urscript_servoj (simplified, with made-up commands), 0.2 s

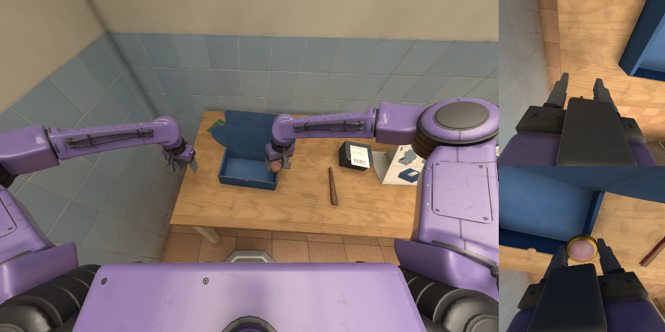R joints 109 27 54 98 -55 -73 65, 494 -110 121, -1 0 -100, 28 -96 0, 58. L joints 115 52 49 109 -60 -77 63, 476 247 131, 0 0 -100, -15 -99 0, 50. Torso joints 777. Base. Head 0 57. Camera 120 0 700, 54 0 -84, 0 -100 0
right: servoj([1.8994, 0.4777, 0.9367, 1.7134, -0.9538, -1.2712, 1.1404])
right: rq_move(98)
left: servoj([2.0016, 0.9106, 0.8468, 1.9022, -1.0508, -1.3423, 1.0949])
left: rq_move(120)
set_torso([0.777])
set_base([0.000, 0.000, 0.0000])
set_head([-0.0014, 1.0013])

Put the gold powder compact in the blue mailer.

right: servoj([1.8239, 0.3144, 0.9744, 1.5532, -0.9313, -1.2623, 1.1554])
right: rq_move(119)
left: servoj([2.0026, 0.9105, 0.8473, 1.9025, -1.0492, -1.3431, 1.0951])
set_base([0.000, 0.000, -0.0002])
